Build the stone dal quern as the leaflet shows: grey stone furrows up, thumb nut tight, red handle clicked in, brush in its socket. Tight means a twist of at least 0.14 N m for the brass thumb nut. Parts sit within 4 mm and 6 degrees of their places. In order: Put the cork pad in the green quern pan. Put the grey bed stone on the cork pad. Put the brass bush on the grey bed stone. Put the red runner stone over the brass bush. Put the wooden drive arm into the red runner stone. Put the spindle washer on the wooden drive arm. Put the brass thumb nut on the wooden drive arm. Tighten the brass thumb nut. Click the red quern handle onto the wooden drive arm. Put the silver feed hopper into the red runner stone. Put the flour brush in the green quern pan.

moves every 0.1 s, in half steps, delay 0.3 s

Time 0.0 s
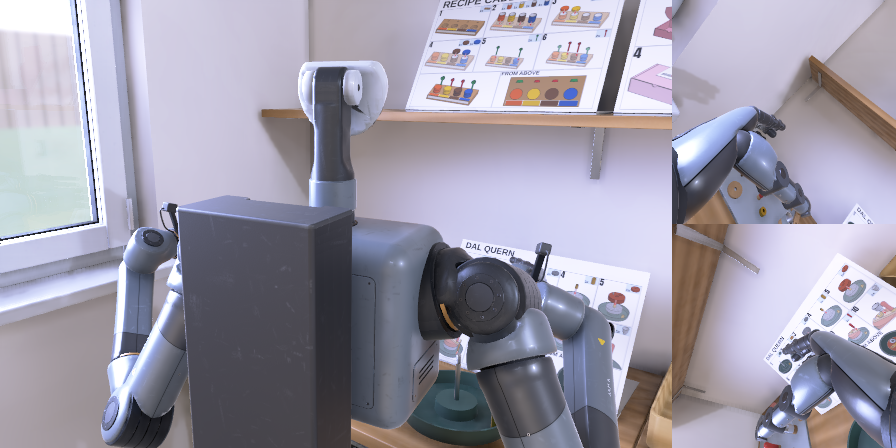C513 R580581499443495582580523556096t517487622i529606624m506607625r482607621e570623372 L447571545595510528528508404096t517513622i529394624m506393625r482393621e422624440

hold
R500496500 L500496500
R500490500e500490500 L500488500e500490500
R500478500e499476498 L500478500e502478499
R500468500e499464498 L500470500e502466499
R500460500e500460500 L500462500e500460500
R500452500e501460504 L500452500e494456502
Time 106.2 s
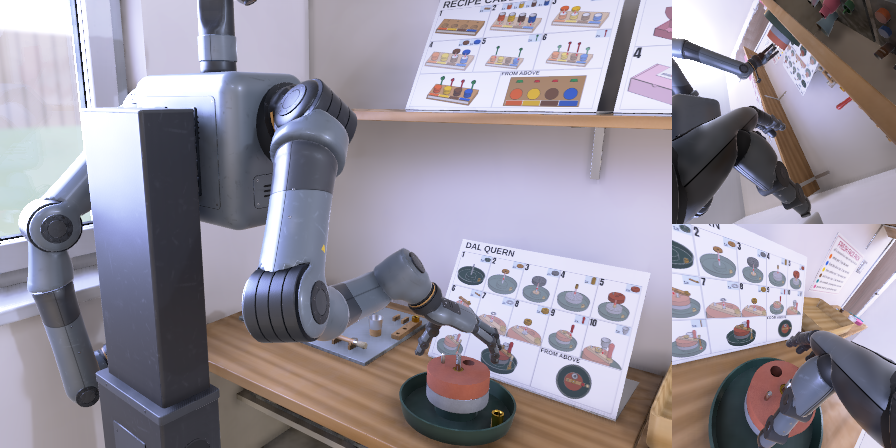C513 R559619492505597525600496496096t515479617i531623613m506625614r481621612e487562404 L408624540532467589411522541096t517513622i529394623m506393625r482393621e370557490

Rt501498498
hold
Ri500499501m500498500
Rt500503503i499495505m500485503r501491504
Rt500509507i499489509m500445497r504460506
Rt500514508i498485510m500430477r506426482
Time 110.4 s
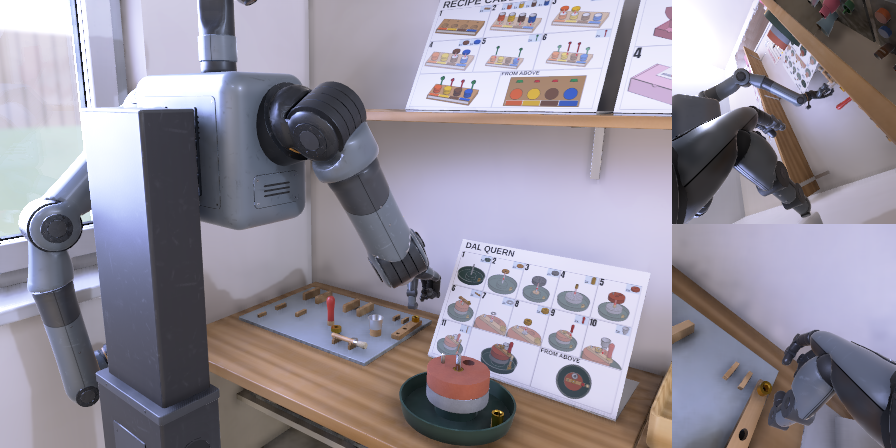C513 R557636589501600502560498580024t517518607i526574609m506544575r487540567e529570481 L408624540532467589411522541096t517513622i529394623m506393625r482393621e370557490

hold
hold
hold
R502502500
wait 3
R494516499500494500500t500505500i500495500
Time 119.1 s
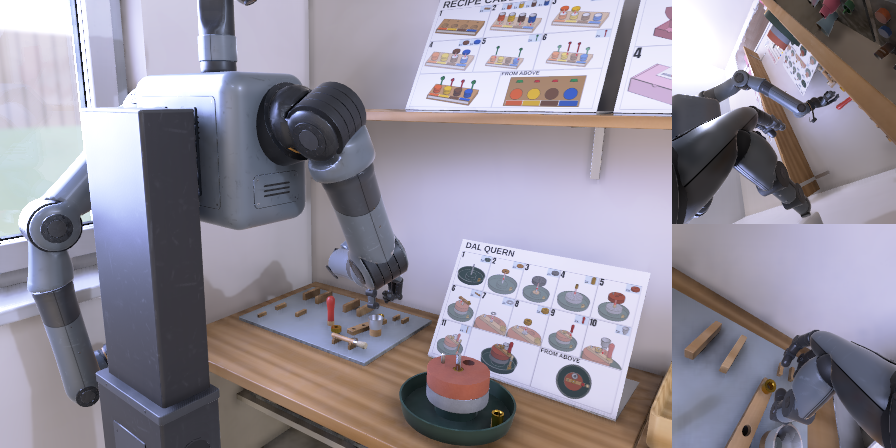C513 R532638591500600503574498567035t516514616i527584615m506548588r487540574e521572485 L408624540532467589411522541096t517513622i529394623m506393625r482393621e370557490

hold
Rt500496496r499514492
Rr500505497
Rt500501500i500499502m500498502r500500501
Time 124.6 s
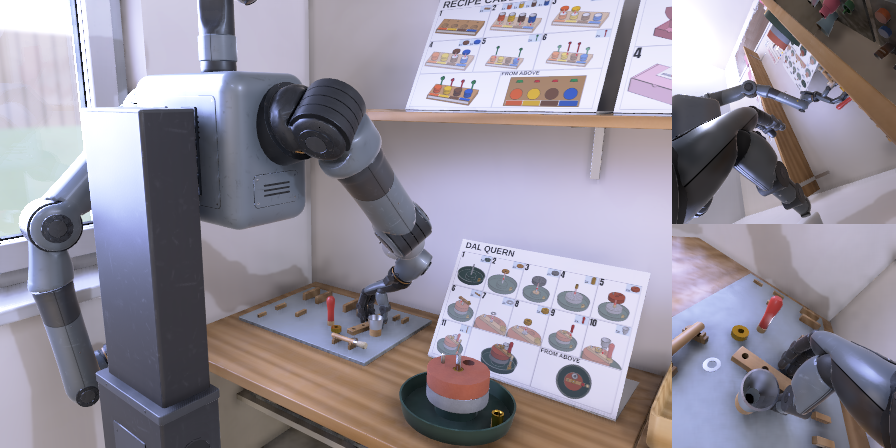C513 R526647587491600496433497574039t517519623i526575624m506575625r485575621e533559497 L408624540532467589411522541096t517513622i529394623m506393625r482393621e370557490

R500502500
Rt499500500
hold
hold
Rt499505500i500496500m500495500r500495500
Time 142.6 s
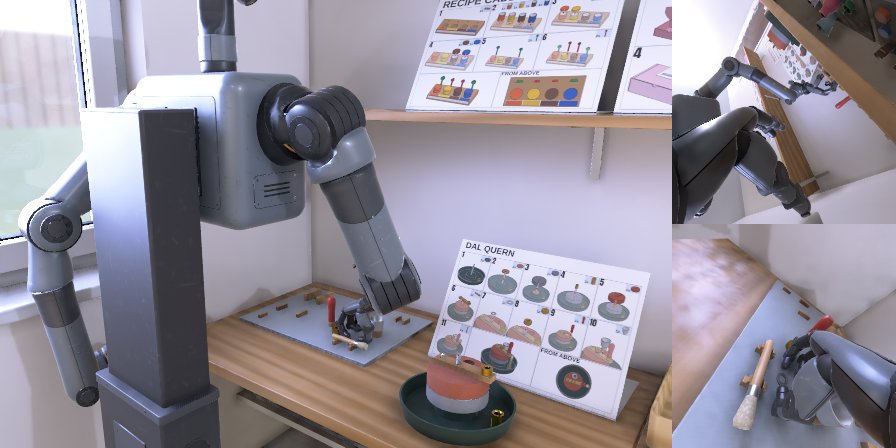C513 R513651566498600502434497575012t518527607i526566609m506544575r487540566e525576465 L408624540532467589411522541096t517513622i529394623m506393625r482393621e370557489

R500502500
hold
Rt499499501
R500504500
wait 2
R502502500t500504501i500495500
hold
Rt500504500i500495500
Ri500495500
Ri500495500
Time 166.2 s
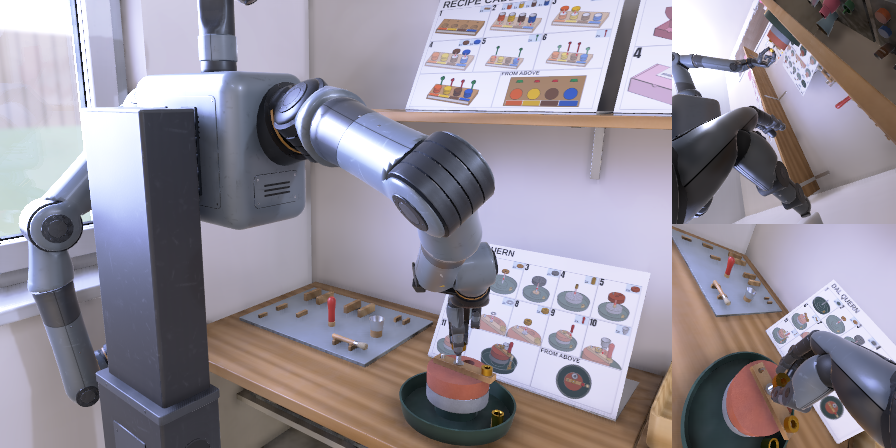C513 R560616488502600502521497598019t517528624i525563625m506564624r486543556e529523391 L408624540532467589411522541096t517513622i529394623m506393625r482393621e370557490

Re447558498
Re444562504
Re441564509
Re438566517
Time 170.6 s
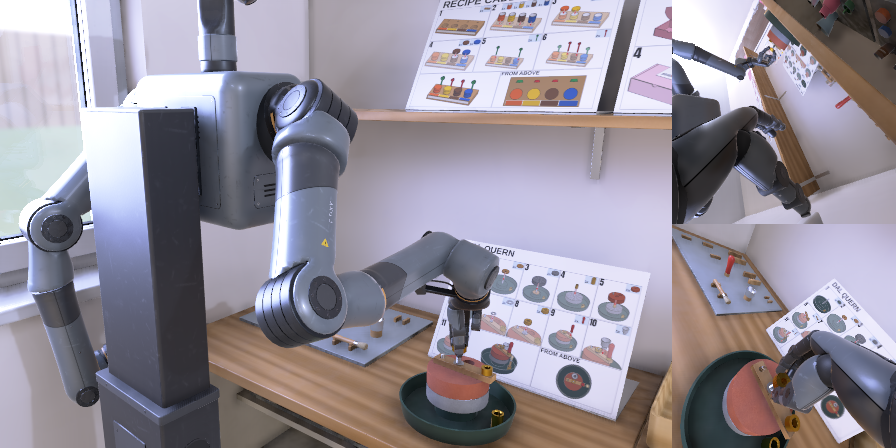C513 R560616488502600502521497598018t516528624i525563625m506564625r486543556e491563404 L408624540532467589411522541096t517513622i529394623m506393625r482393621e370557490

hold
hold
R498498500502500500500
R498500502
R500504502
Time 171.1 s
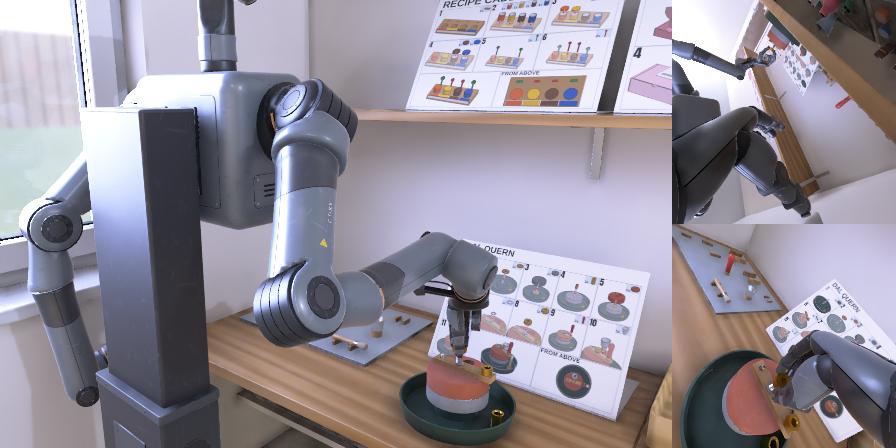C513 R560617488503600502521497598018t516528624i525563625m506564625r486543556e491563404 L408624540532467589411522541096t517513622i529394623m506393625r482393621e370557490

R500506500t503514496i499491497m500493497
R500508500
R500508500
R500508500
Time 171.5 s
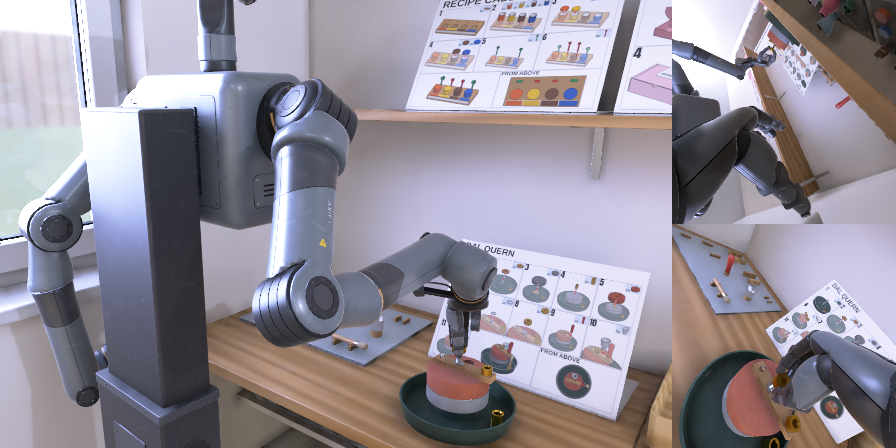C513 R560617488503600503521496598018t516528624i525563625m506564624r486543556e490563404 L408624540532467589411522541096t517513622i529394623m506393625r482393621e370557490

R498508500
R498508500
R500508500
R500506500
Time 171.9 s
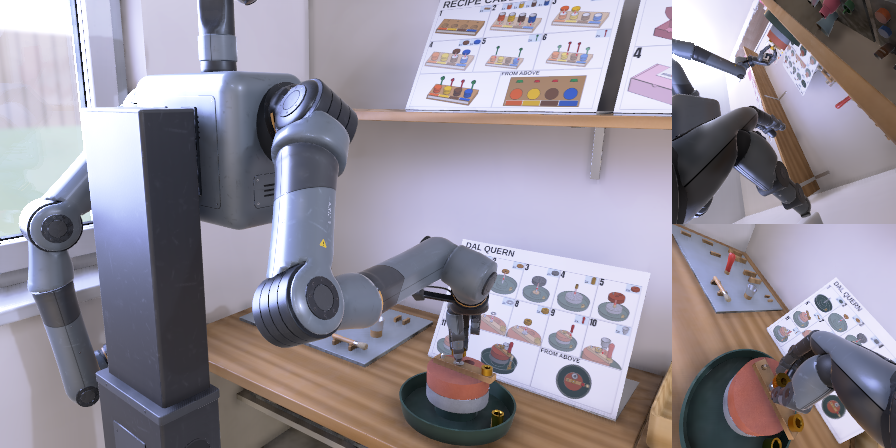C513 R560619488503600503521496598018t517528624i525563625m506563624r486543556e490563405 L408624540532467589411522541096t517513622i529394623m506393625r482393621e370557490

hold
hold
R500500498499520504500
R501500496495544507500
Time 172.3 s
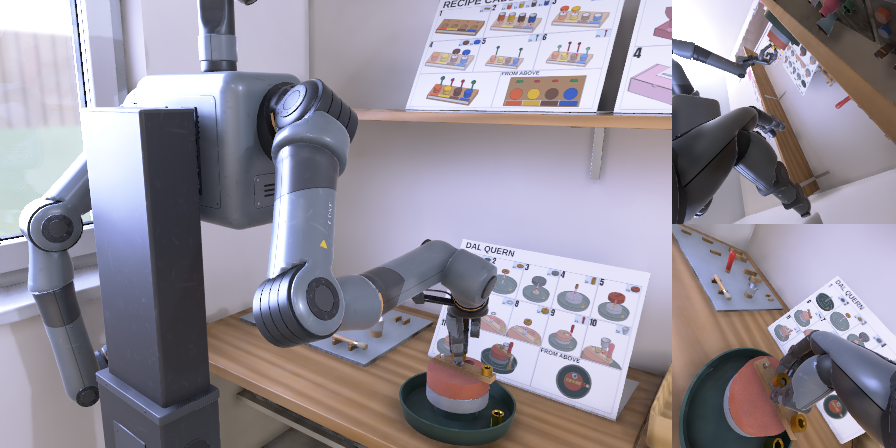C513 R560620488503600503521496598018t517528624i525563625m506563624r486543556e490563405 L408624540532467589411522541096t517513622i529394623m506393625r482393621e370557490

R501500496495570507500
R499502496496588503500e412522562
R499502496498596500500e427510551
R499502496498598500500e448508546
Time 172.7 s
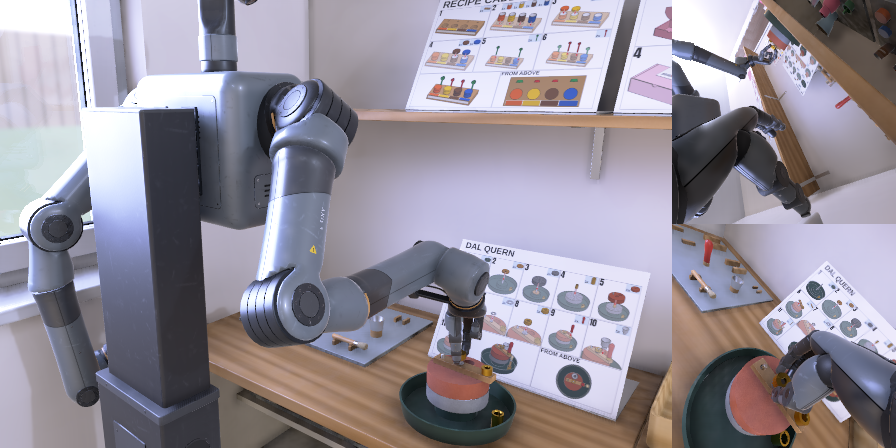C513 R560620488499600501549500587018t517529623i525563625m506564624r486543556e481567412 L408624540532467589411522541096t517513622i529394623m506393625r482393621e370557490

R499502496498598500500e468510543
R499502496498598500500t501513497e495516537
R497502496498598500500e523524531
R497502496498598500500e549530527
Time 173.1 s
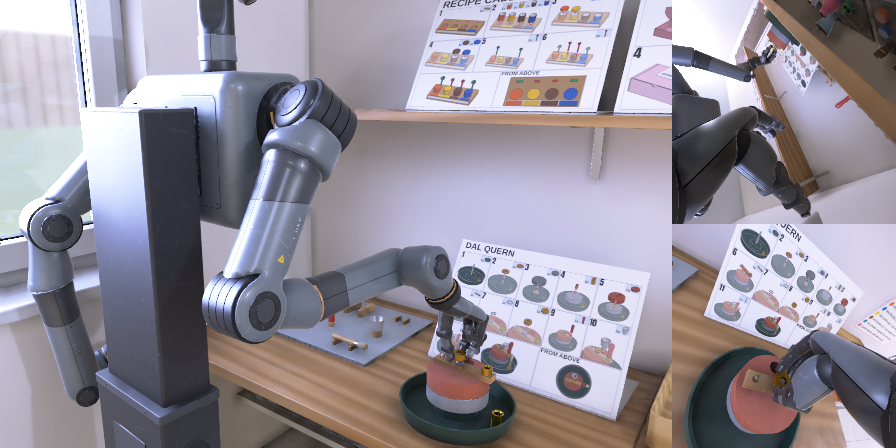C513 R561620488499600501595501532018t517529623i525564625m506564624r486543556e469570423 L408624540532467589411522541096t517513622i529394623m506393625r482393621e370557490

R499502496498598500500e567532532
R499502496498592500500e572530536
R499502496498558500500e548520525
R497500496
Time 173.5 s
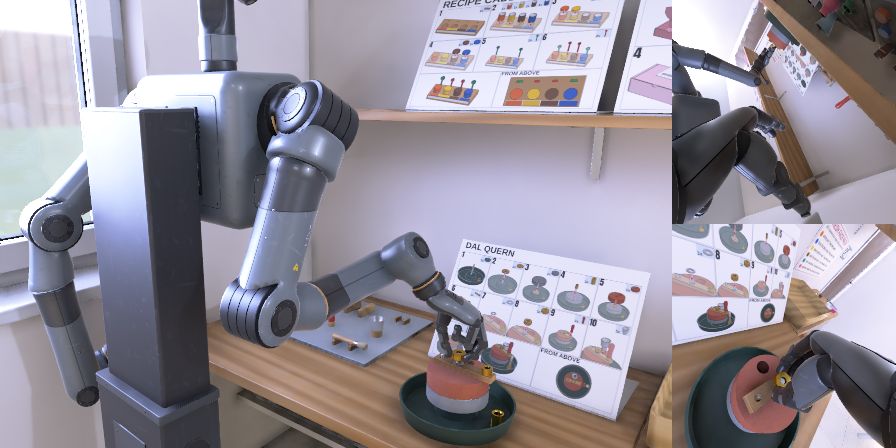C513 R561620489500600501592501461018t517529624i525564625m506563624r486543556e478576430 L408624540532467589411522541096t517513622i529394623m506393625r482393621e370557490

hold
hold
R497500496498498502500t500510497i499493498m500496498e507498493
R495500497498496502500t500504499i500498499m500499499e516496484
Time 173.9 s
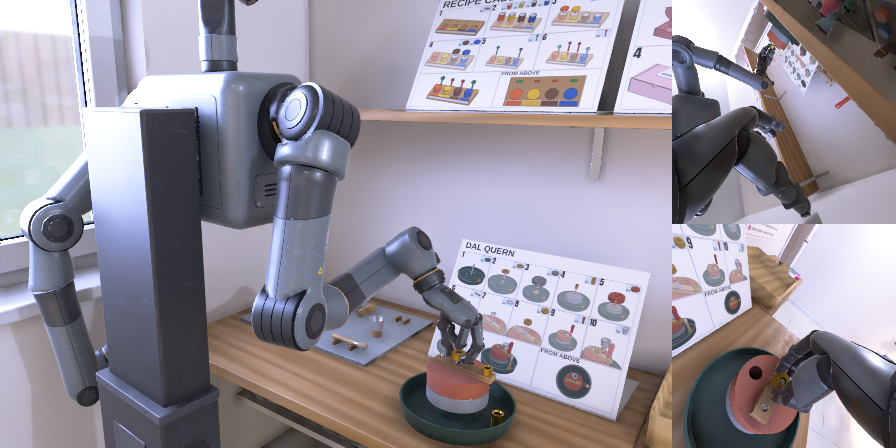C513 R561620488500600501579500438018t517528624i525563625m506563624r486543556e485578433 L408624540532467589411522541096t517513622i529394623m506393625r482393621e370557490

R495500495498486500500t500499500i500501500m500501500e521492465
R497500494498470500500i500501500m500501500
R497500496500442502500t499498500i500501500m500502500e504472433
R500500498502416502500t500498500i500501500m500503500
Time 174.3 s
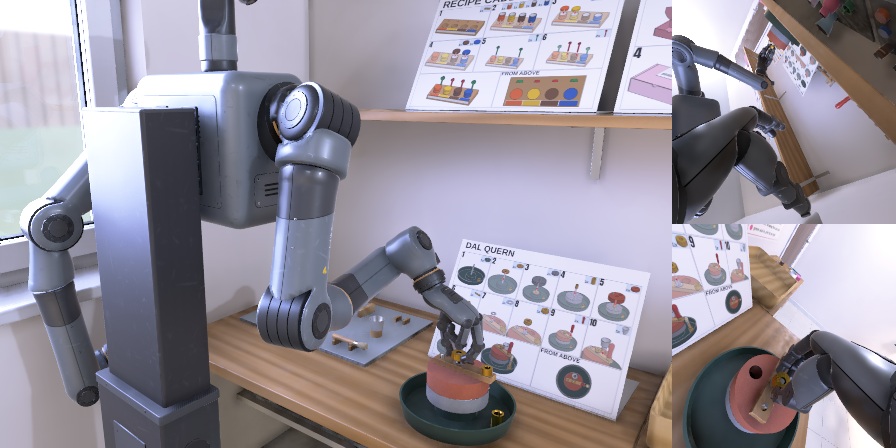C513 R561620488500600500581500442020t518527624i525565625m506564624r486543556e488577430 L408624540532467589411522541096t517513622i529394623m506393625r482393621e370557490

R500500500502404500500t500495500i500505500m500506501r500499502
R500498502502402500500t500496500i501505500r500498505e546422390
R500498502502402500500i500504499r500497506
R500498502502402500500i500501500r500498507
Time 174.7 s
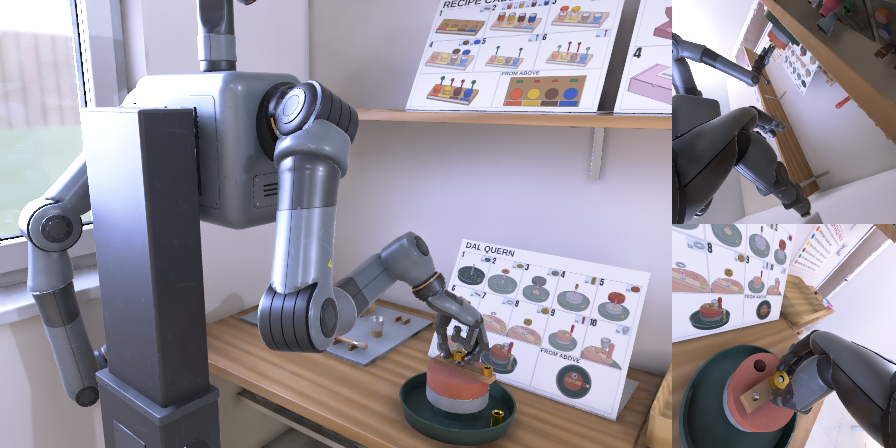C513 R560621487499600499600501492027t517524624i525568625m506567624r486543557e491569411 L408624540533467589411522541096t517513622i529394623m506393625r482393621e370557490

R500496502502400502500t500500499m500501500r500499505e599388429
R500496502502402502500t500501500r500500504e622374449
R501496504504404501500
R501496504504410501500
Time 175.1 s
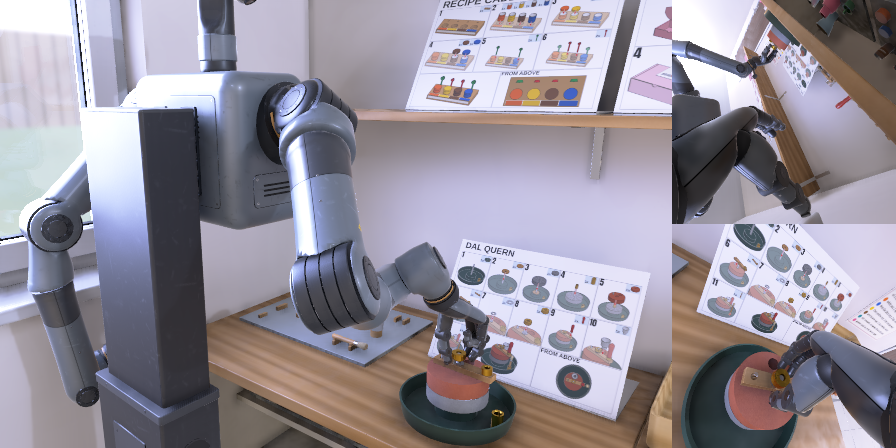C513 R560621487499600498580502560033t517522624i526572625m506570625r487540565e508548393 L408624540532467589411522541096t517513622i529394623m506393625r482393621e370557490

R501496504502442500500
R500496502502476500500
hold
hold
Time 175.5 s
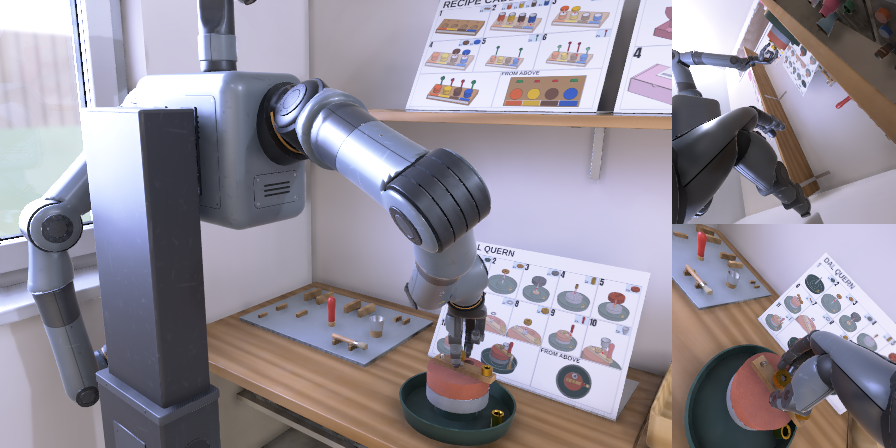C513 R561621487500600499533501594032t517523624i526571625m506571625r487540567e533524393 L408624540532467589411522541096t517513622i529394623m506393625r482393621e370557490

hold
hold
R498500502500502500500t500506500i499494500m500495500
R494498503500504500500
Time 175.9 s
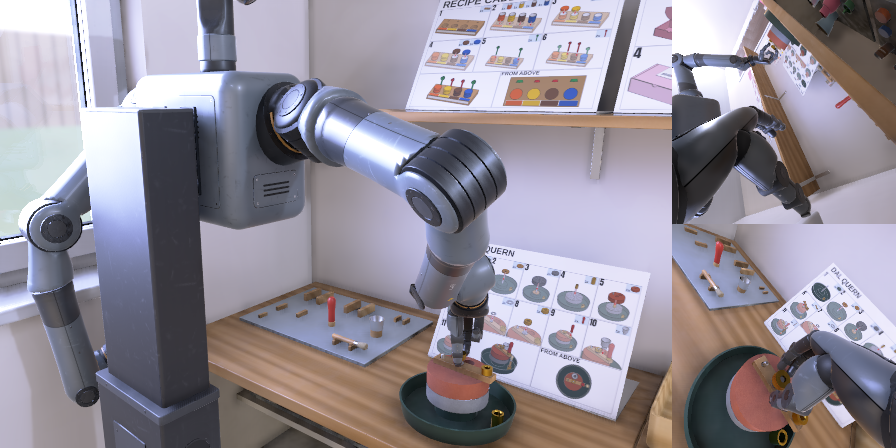C513 R560620487500600500530500595032t517523624i526571625m506571625r487540567e534522393 L408624540532467589411522541096t517513622i529394623m506393625r482393621e370557490

R494498503502512500500t500506500i499494500m500495500
R498498500502526500500t500505500i500498500
R500500500500554500500t500501499i500498499m500499499e413584485
R500500500498580500500t501506498i500495498m500496498r500500499
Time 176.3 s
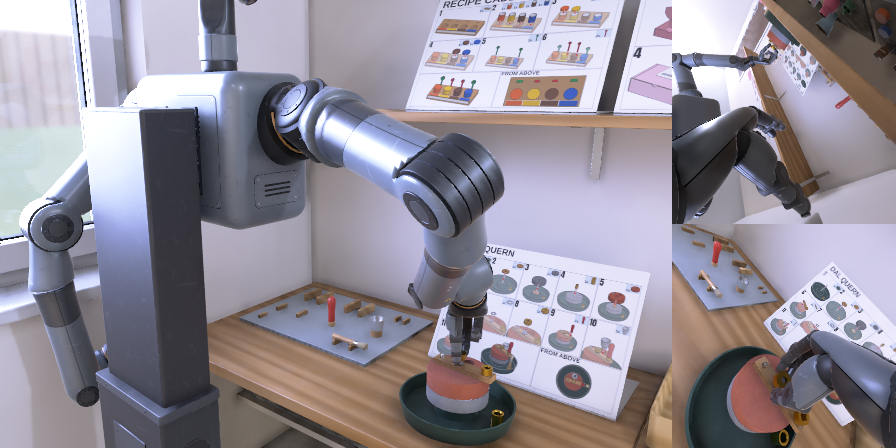C513 R560620487500600500534500594022t517528624i525566625m506567625r487540567e531525392 L408624540532467589411522541096t517513622i529394623m506393625r482393621e370557490

R500500500500592500500t501511497i499492498m500493498r500500497
R500500500500594498500t501515495i499490497m500491497e380618552
R502500500498596498500m500492497r500500497
R502500500498596500500t501514496r500500497
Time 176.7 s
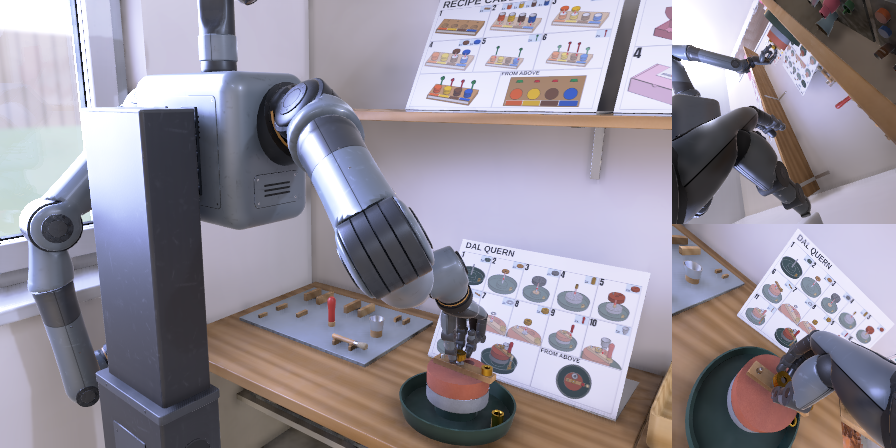C513 R560620488499600501577500564020t517530623i525566625m506566625r487540565e508547393 L408624540532467589411522541096t517513622i529394623m506393625r482393621e370557490

R502500500500596500500r500500497e440582602
R502500500498596500500i499491498r500500497
R502500500498596500500m500494498r500500497e484560608
R500500500498590500500e517544588
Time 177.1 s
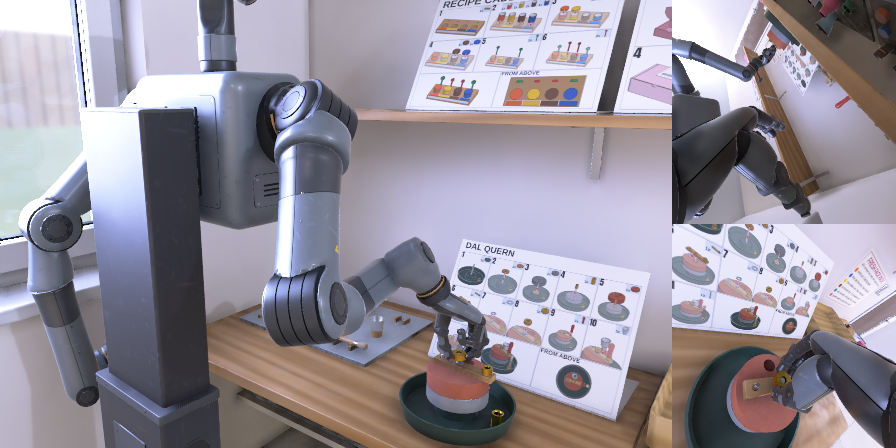C513 R560620488499600501600501497019t517530623i525565624m506565624r487540561e490568411 L408624540532467589411522541096t517513622i529394623m506393625r482393621e370557490

R500500498498558500500r500501498e524524551
R500500498
hold
Rr500501499
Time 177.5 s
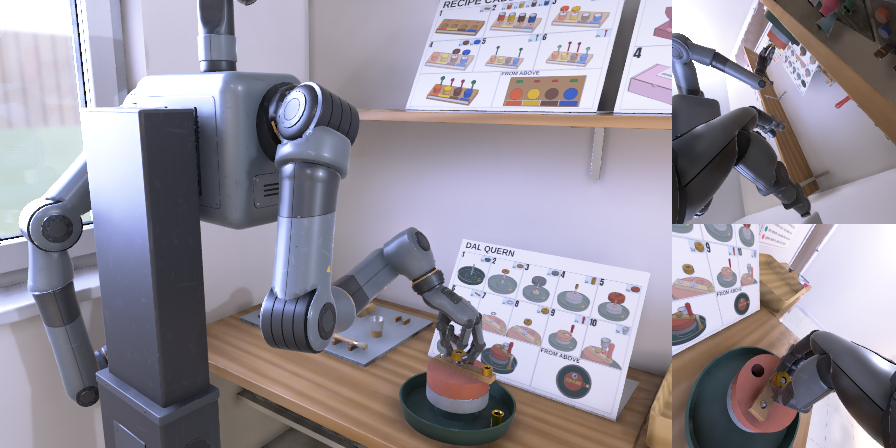C513 R561620489500600501580500440019t517530623i525565625m506565624r487541558e490578429 L408624540532467589411522541096t517513622i529394623m506393625r482393621e370557490

Rt501512497i499493498m500495498
R499500496t500505499i500497499m500498499
R499498494498498500500t500499500i500501500m500501500r500499501
R499498494498488500500t500499500i500501500
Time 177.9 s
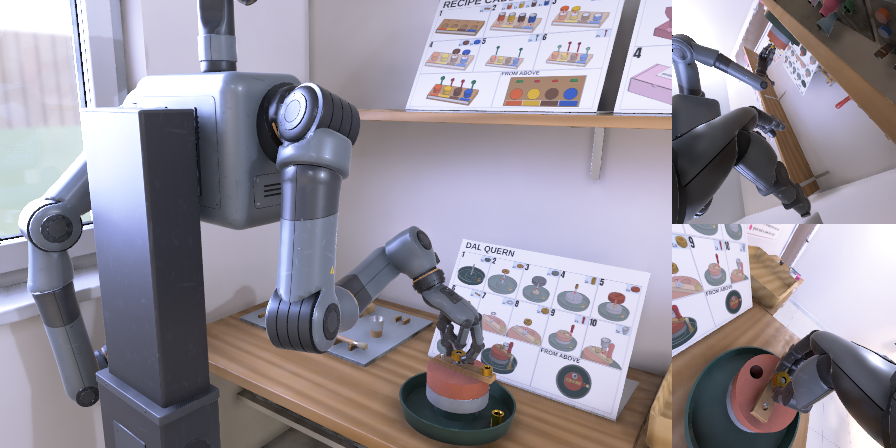C513 R561620489500600500579500439019t517529623i525565625m506565624r487542557e490578430 L408624540532467589411522541096t517513622i529394623m506393625r482393621e370557490

R499500496498474500500t500499500i500502500m500502500
R499500496500446500500t500499500i500502500m500503500
R500500498502418500500t500497500i500503500m500503500e525446397
R498500498502406502500
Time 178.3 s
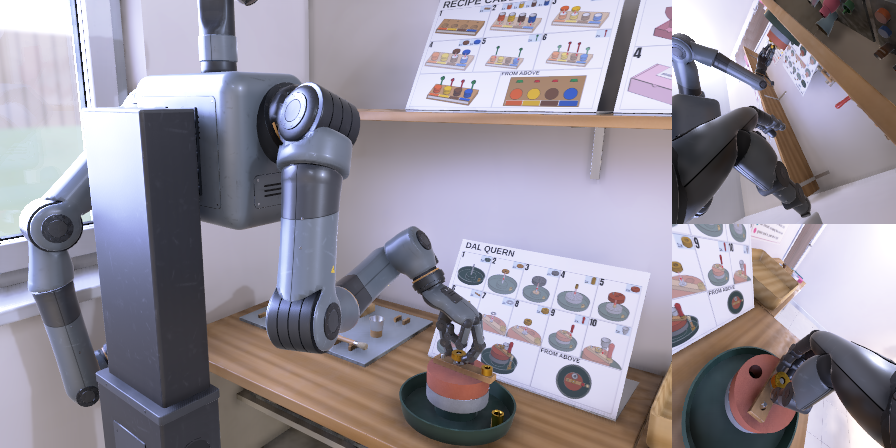C513 R560620488500600499584500446023t517527624i525567625m506566624r487541558e491577426 L408624540532467589411522541096t517513622i529394623m506393625r482393621e370557490

R498500498500402502500e547416392
R498498498502402500500r500499504
R498498500502402500500r500499506e572394416
R496498503502404502500r500499506
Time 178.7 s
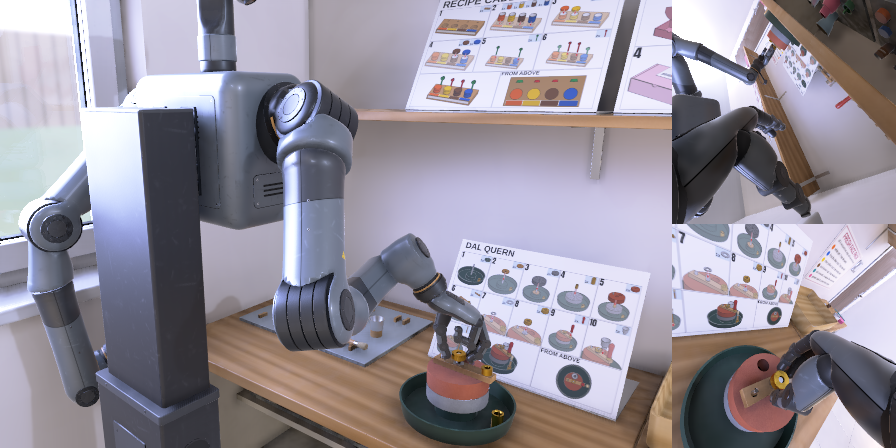C513 R560620487500600499600501508029t517524624i526569625m506569624r487541558e498563405 L408624540533467589411522541096t517513622i529394623m506393625r482393621e370557490

R498498500502404502500r500500504
R498498500502402502500e627364485
R498498500502406502500
R500498500500440502500
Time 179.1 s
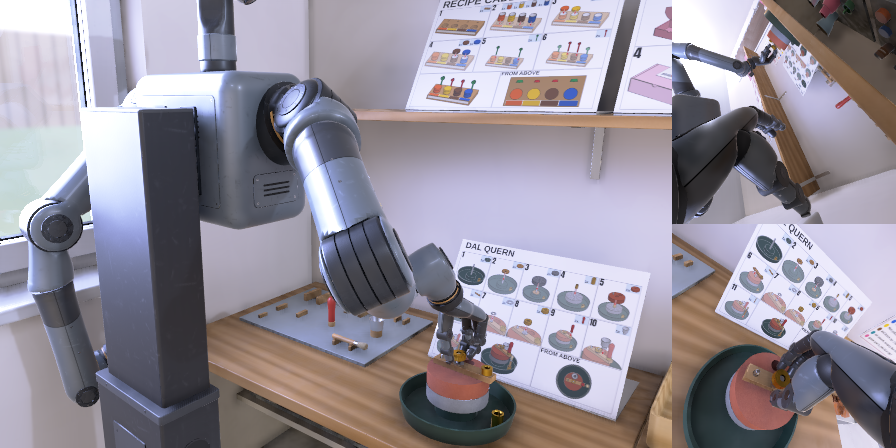C513 R560620487500600499569501572029t517524624i526570625m506569624r487540565e516540391 L408624540532467589411522541096t517513622i529394623m506393625r482393621e370557490

R500496500500478502500
hold
R496498499r500500501
hold
